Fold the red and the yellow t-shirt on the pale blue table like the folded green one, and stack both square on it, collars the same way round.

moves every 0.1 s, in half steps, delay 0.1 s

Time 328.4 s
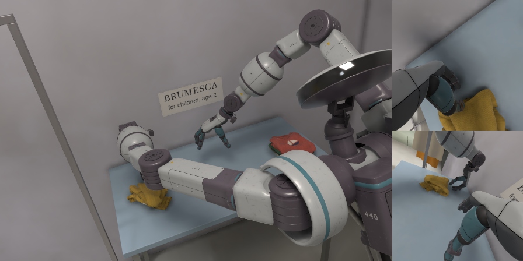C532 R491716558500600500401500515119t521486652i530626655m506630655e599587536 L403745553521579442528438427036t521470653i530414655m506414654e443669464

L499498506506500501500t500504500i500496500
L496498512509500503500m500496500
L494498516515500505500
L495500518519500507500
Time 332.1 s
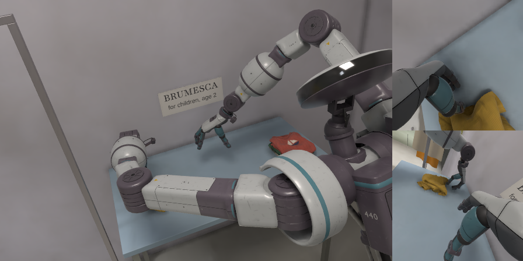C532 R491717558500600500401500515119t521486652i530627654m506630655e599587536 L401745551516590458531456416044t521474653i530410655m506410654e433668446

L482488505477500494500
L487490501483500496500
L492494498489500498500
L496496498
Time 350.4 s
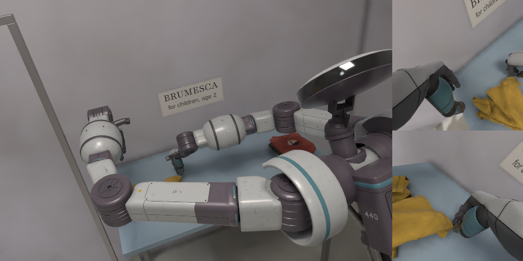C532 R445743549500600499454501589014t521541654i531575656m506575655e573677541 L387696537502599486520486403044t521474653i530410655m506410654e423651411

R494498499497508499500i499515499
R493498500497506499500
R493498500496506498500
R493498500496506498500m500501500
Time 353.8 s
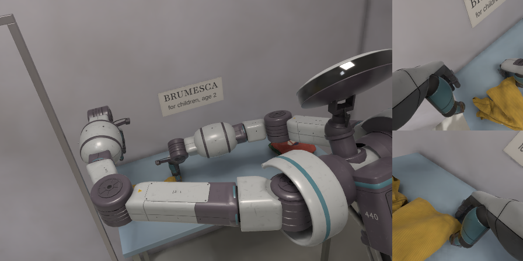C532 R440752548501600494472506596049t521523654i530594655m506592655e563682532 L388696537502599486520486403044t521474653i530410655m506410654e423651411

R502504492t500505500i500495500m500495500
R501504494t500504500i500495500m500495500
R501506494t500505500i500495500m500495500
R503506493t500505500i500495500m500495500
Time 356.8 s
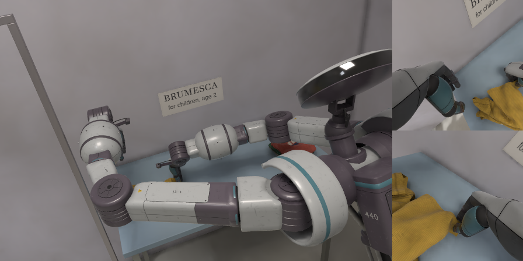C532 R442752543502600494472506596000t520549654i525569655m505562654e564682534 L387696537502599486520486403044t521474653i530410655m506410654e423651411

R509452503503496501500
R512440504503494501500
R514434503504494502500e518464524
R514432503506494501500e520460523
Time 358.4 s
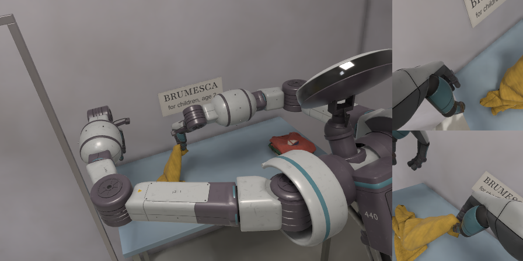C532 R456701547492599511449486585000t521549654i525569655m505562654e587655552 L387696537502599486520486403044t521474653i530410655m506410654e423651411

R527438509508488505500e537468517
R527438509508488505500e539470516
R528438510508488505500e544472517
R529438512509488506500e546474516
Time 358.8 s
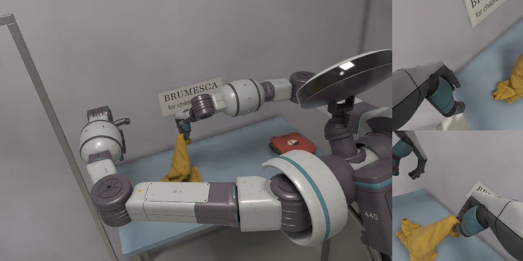C532 R461688549488598517443479579000t521549654i525569655m505562654e595649555 L387696537502599486520486403044t521474653i530410655m506410654e423651411

R529440512507486507500e554476517
R532438513508486509500e559478517
R535442513507486507500e557482515
R534438516508486509500e555478512
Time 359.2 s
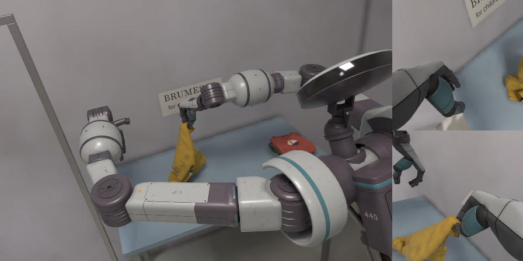C532 R467676551481596521437471572000t521549654i525569655m505562654e606644558 L387696537502599486520486403044t521474653i530410655m506410654e423652411

R534442516507486507500
R537444517508486509500
R537444517508488509500
R536450515507488507500
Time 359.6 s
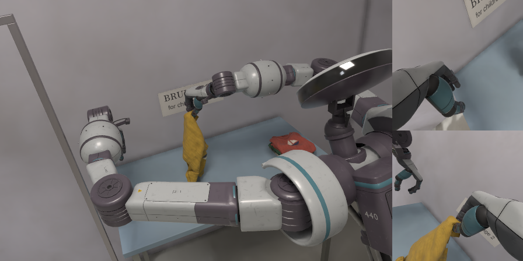C532 R474664555473593524432464564000t521549654i525570655m505562654e618641561 L387696537502599486520486403044t521474653i530410655m506410654e423651411

R530454514506488506500e548484505
R523466509505492504500
R514476507505494504500
R507490503
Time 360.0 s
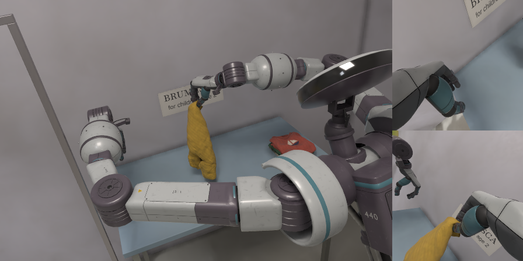C532 R479655557468591527430458557000t521549654i525570655m505562654e626639562 L388696537502599486520486403044t521474653i530410655m506410654e423651411

hold
hold
hold
hold
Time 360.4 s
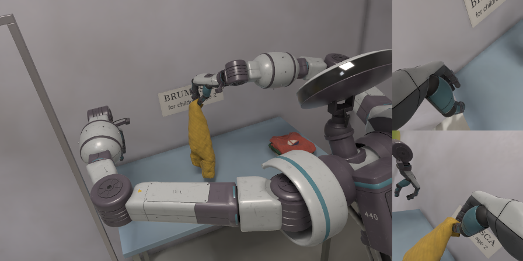C532 R480654558467590527429457556000t521549654i525570655m505562654e627639562 L387696537502599486520486403044t521474653i530410655m506410654e423651411

hold
hold
hold
hold
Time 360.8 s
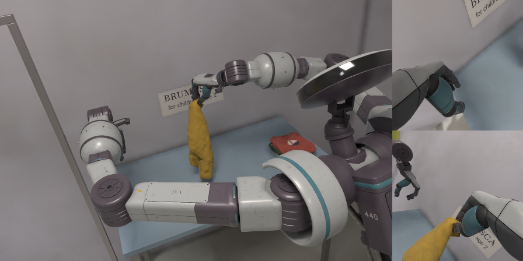C532 R480654558467590527429457556000t521549654i525570655m505562654e627639562 L387696537502599486520486403044t521474653i530410655m506410654e423651411

hold
hold
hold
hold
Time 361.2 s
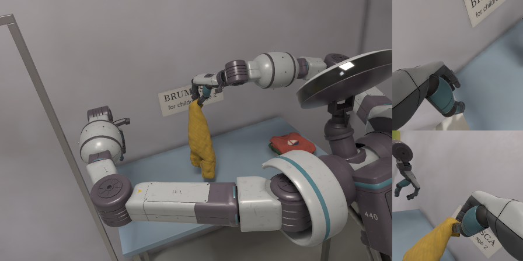C532 R480654558467590527429457556000t521549654i525570655m505562654e627639562 L387696537502599486520486403044t521474653i530410655m506410654e423651411

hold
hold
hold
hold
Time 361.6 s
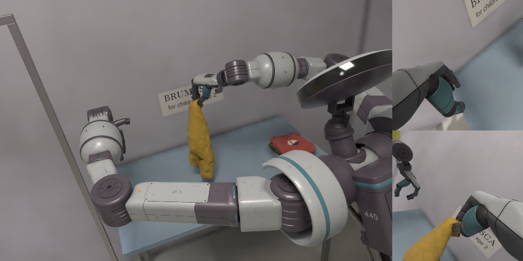C532 R480654558467590527429457556000t521549654i525570655m505562654e627639562 L387696537502599486520486403044t521474653i530410655m506410654e423651411

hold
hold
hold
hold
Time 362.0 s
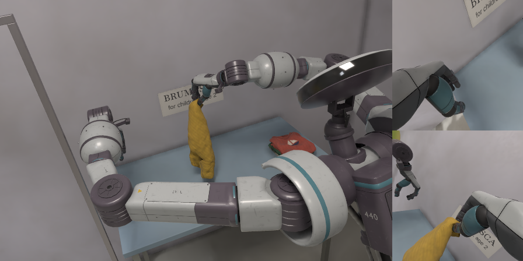C532 R480654558467590527429457556000t521549654i525570655m505562654e627639562 L387696537502599486520486403044t521474653i530410655m506410654e423651411

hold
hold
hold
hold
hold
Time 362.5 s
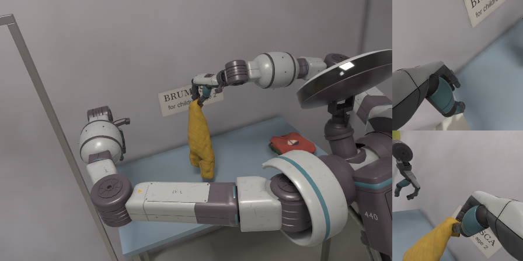C532 R480654558467590527429457556000t521549654i525570655m505562654e627639562 L387696537502599486520486403044t521474653i530410655m506410654e423651411

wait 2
R502496499498498497500
R505492497496496493500
R507484496493492490500
R511478495491488487500
R514474496489484483500
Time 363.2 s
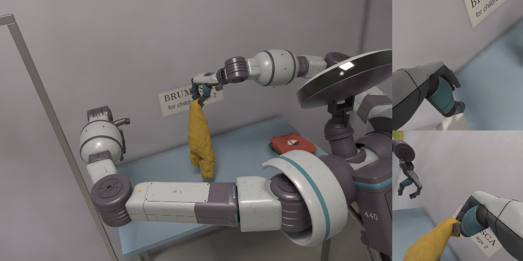C532 R481653557471593523425463555000t521549654i525570655m505562654e627636561 L387696537502599486520486403044t521474653i530410655m506410654e423651411

R515474493488482482500
R515476493487482480500
R515476493487482480500
R515482493487482480500
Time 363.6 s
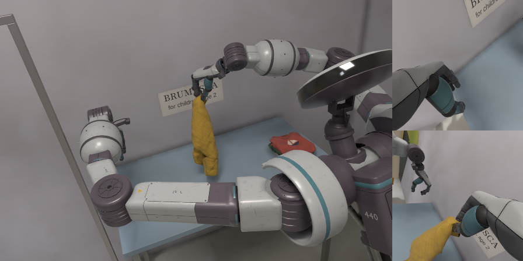C532 R485648555482598512415478547000t521549654i525570655m505562654e627631560 L388696537502599486520486403044t521474653i530410655m506410654e423651411

R516486492487482480500e490480495
R516490492492480484500e493488497
R517492489497476488500e499494498
R517500489498472489500e500500500
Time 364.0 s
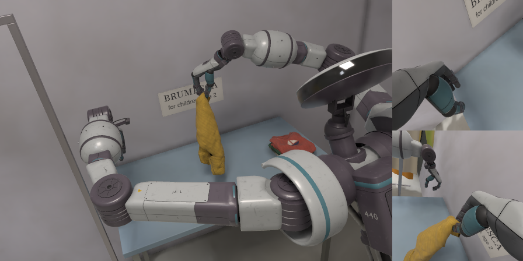C532 R488645553493600504407492536000t521549654i525570655m505562654e626629560 L387696537502599486520486403044t521474653i530410655m506410654e423651411

R518498491500472488500e503504501
R516496492501472490500e500500500
R517502489501472490500e496504500
R515496490501472490500e493504500
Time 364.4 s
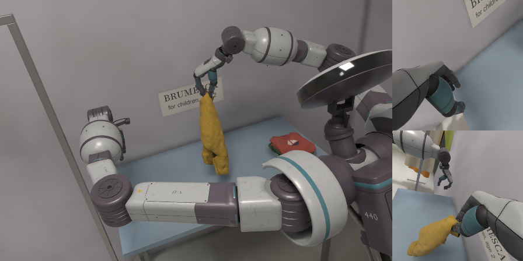C532 R492645551500600504401499517000t521549654i525570655m505562654e626629560 L387696537502599486520486403044t521474653i530410655m506410654e423651411

R518498491500472488500e493504500
R517498489500472488500
R517496489500472488500
R517502489500472488500
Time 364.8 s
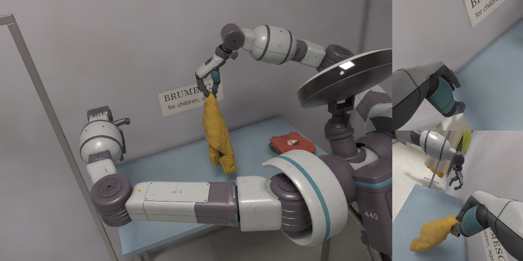C532 R496645549506600505400506497000t521549654i525570655m505561654e624630560 L387696537502599486520486403044t521474653i530410655m506410654e423651411

R517500489501472490500
R517500489501474490500
R517500489500474488500
R518498488500472488500
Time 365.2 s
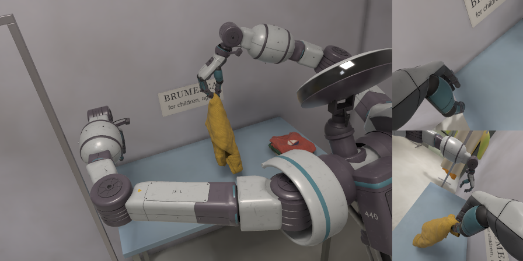C532 R500645547512599507403514478000t522549654i525570655m505561654e622630560 L387696537502599486520486403044t521474653i530410655m506410654e423651411

R518498488500472488500
R518500488501472490500
R517500486501472490500
R517500486501472490500e487494499
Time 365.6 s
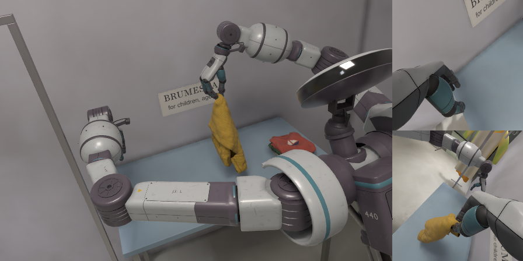C532 R504645545517598511411520459000t522549654i525570655m505561654e619631559 L387696537502599486520486403044t521474653i530410655m506410654e423651411

R519500485501472490500e489494498
R521500484503472493500e493500500
R519500485502474496500e496504500
R513498491501482497500e500502500
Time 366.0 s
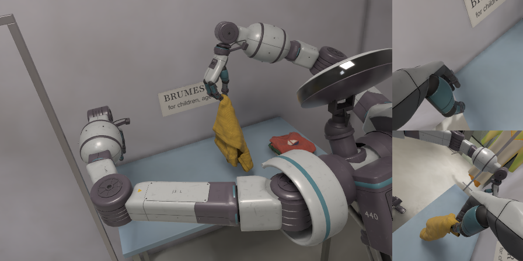C532 R508645542520597516422525443000t522549654i525570655m505561654e618631559 L387696537502599486520486403044t521474653i530410655m506410654e423651411

Re497498499
hold
hold
hold
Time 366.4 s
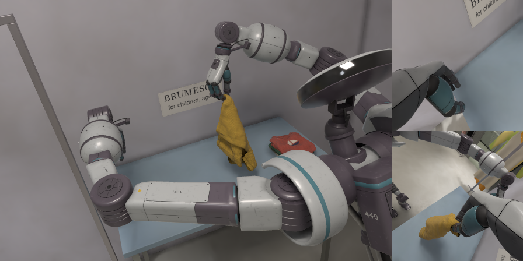C532 R509644541520597517425526439000t522549654i525570655m505561654e617631559 L387696537502599486520486403044t521474653i530410655m506410654e423651411

hold
R510500493502488499500
R517500486503478498500
R522500483503472498500
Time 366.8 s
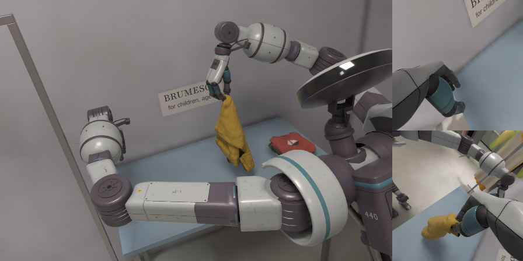C532 R510644540519596519429527435000t522549654i525570655m505561654e618631559 L387696537502599486520486403044t521474653i530410655m506410654e423651411

R524500482503470498500
R524500482503470498500
R524500482505470497500e500498500
R522500483504470495500e504496500
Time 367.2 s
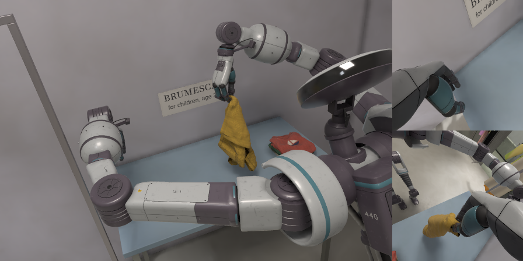C532 R515644537515596525444529423000t522549654i525570655m506561654e618632559 L387696537502599486520486403044t521474653i530410655m506410654e423651411

R524500482504472495500e504494500
R523498480502472496500e507486500
R523500480503470498500e517472496
R524500482503470498500e515476497
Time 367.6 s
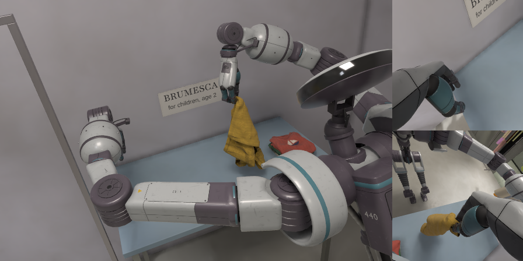C532 R519644534512594531462533414000t522549654i525570655m506561653e620629559 L387696537502599486520486403044t521474653i530410655m506410654e423651411

R526500481503472498500e514472496
R524498482502472496500e518470495
R522498483504470495500e511474495
R522498483503470498500e506490498
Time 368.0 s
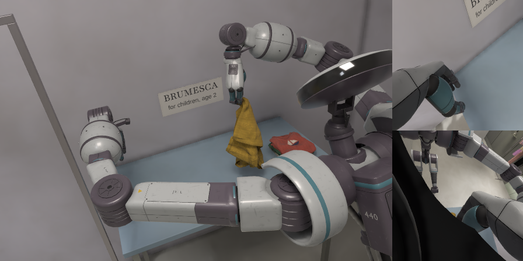C532 R524644530506593535481536409000t522549654i525570655m506561653e623623558 L388696537502599486520486403044t521474653i530410655m506410654e423651411

R524502482503470498500e511488498
R524500485502472499500e516474495
R524498485502472499500e518476495
R524498482500470500500e521478496
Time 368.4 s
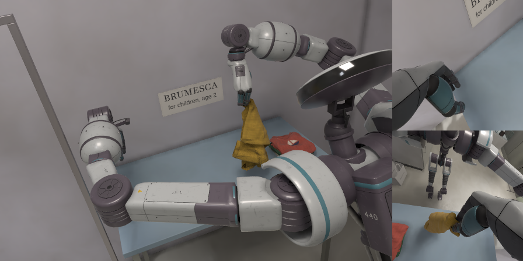C532 R529644527499593538500538407000t522549654i525570655m506561653e626620558 L387696537502599486520486403044t521474653i530410655m506410654e423651411

R524502482500470500500e523476495
R522498483502470499500e518478495
R522500486502472499500e513492499
R521500484502470499500e514484496
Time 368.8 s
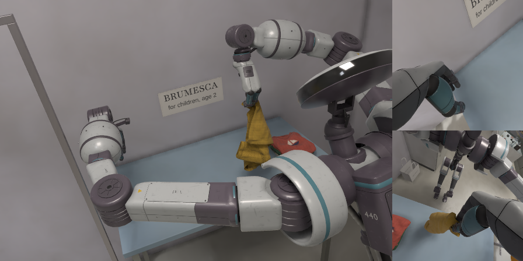C532 R533644524491592538520539410000t522549654i525570655m506560653e630616557 L388696537502599486520486403044t521474653i530410655m506410654e423651411

R524500485500470500500e522476493
R524498485500470500500e520480494
R525500484500472500500e515492497
R524500485502472499500e516484495
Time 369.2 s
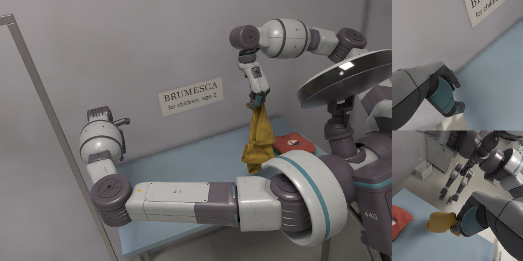C532 R538644521483592535538539416000t523549654i525570655m506560653e634613556 L387696537502599486520486403044t521474653i530410655m506410654e422652411

R522498486503470501500e521474491
R521500484502470499500e516484495
R522500483500470500500e511496498
R520500487500474500500e510502501
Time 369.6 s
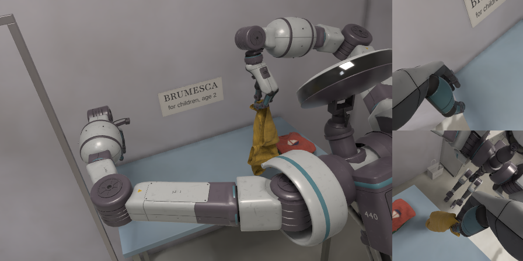C532 R542644517476592532555540427000t523549654i525570655m506560653e637610555 L387696537502599486520486403044t521474653i530410655m506410654e423652411

R517498489500478500500e514488496
R513500491502482499500e513478491
R507500493502488499500e513478491
R504500495e507484493
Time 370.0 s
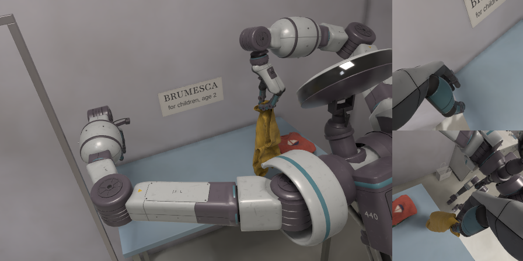C532 R545645515471591529565541436000t523549654i525570655m506560653e640607554 L388696537502599486520486403044t521474653i530410655m506410654e423651411

R502500499500498500500
hold
hold
hold
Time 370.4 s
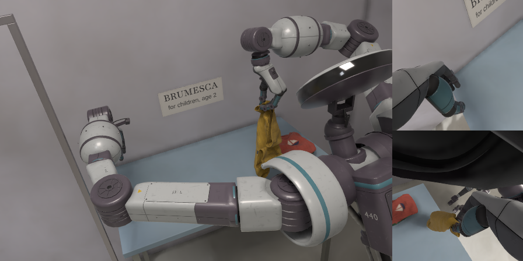C532 R546645515471591528566541437000t523549654i525570655m506560653e640606553 L387696537502599486520486403044t521474653i530410655m506410654e423651411

hold
hold
hold
hold
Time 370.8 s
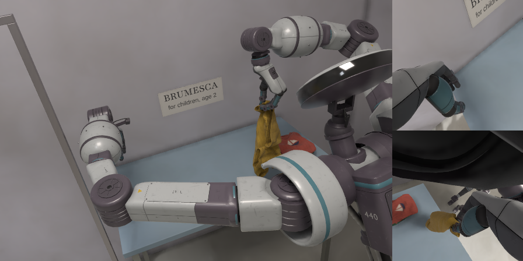C532 R546644515471591528566541437000t523549654i525570655m506560653e640606553 L387696537502599486520486403044t521474653i530410655m506410654e423651411

hold
hold
hold
hold
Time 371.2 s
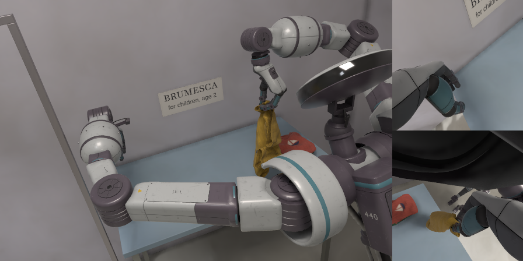C532 R546644515471591528566541437000t523549654i525570655m506560653e640606553 L387696537502599486520486403044t521474653i530410655m506410654e423651411

hold
hold
hold
hold
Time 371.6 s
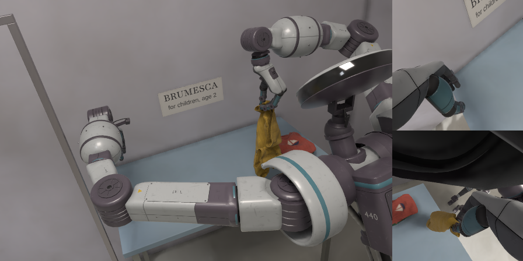C532 R546644515471591528566541437000t523549654i525570655m506560653e640606553 L387696537502599486520486403044t521474653i530410655m506410654e423651411

hold
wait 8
R501500497
R501506487
R501514476
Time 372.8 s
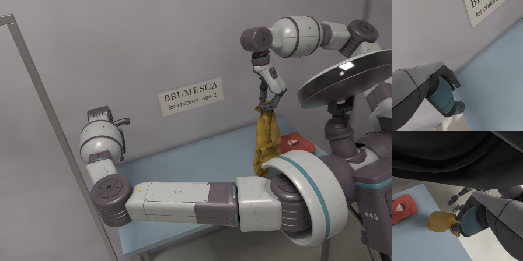C532 R546645514471591528566541437000t523549654i525570655m506560653e640606553 L387696537502599486520486403044t521474653i530410655m506410654e423651411

R502526463
R503534453
R498536456e487502501
R492532469
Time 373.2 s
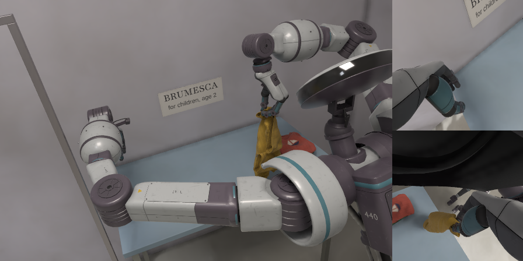C532 R546650507471591529566541437000t523549654i525570655m506560653e638607554 L387696537502599486520486403044t521474653i530410655m506410654e423652411

R482522495
R473516520
R461512547e480516506
R455510560e480516506
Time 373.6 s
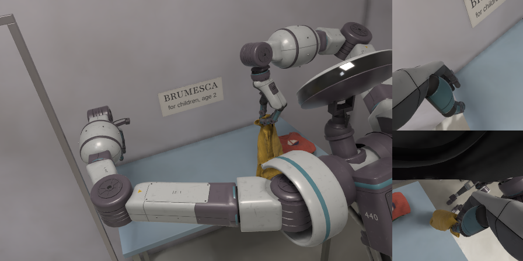C532 R542655507471591528566541437000t523549654i525570655m506560653e634610555 L387696537502599486520486403044t521474653i530410655m506410654e423652411

R451510568e479512504
R451510568e477516505
R454512561e473514503
R457518554e472518504
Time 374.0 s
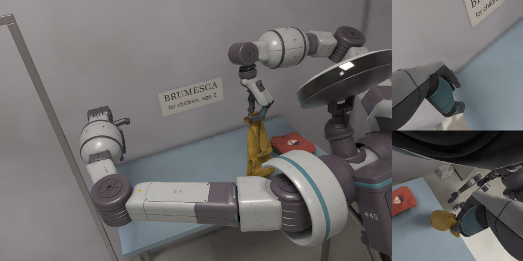C532 R532657520471592527566540436000t523549654i525570655m506560653e629613556 L387696537502599486520486403044t521474653i530410655m506410654e423652411

R458524549502500499500e469518503
R456528545e468514502
R456534543500500500500
R456536543499500498500
